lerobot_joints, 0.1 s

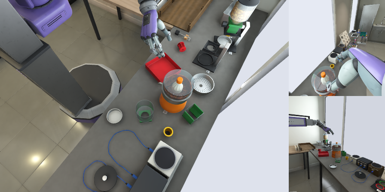R joints 74 93 70 -46 -65 119, 114 -686 373, 10 -63 -77, -98 -18 1, 77, tips 15 2 122, 24 94 122, 6 93 123, -9 32 78, -18 33 70. Torso joints 673. Base. Camera -296 -878 849, 35 26 -90, 56 -83 -2
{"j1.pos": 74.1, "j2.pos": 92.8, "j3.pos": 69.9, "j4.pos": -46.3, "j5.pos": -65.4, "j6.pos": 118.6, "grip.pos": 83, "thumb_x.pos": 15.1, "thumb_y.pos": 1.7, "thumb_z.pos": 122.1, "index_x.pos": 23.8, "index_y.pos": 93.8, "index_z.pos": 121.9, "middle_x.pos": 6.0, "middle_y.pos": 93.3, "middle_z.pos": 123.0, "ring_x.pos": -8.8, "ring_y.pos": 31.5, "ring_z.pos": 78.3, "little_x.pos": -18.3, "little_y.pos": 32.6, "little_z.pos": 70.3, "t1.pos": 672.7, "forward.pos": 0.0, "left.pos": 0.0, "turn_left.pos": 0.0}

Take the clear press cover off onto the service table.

{"j1.pos": 75.0, "j2.pos": 90.1, "j3.pos": 103.6, "j4.pos": -42.0, "j5.pos": -65.8, "j6.pos": 111.4, "grip.pos": 62, "thumb_x.pos": 15.1, "thumb_y.pos": 12.7, "thumb_z.pos": 122.1, "index_x.pos": 23.8, "index_y.pos": 84.3, "index_z.pos": 122.9, "middle_x.pos": 6.0, "middle_y.pos": 82.4, "middle_z.pos": 123.0, "ring_x.pos": -8.8, "ring_y.pos": 31.3, "ring_z.pos": 77.7, "little_x.pos": -17.8, "little_y.pos": 32.7, "little_z.pos": 70.4, "t1.pos": 672.7, "forward.pos": 0.0, "left.pos": 0.0, "turn_left.pos": 0.0}
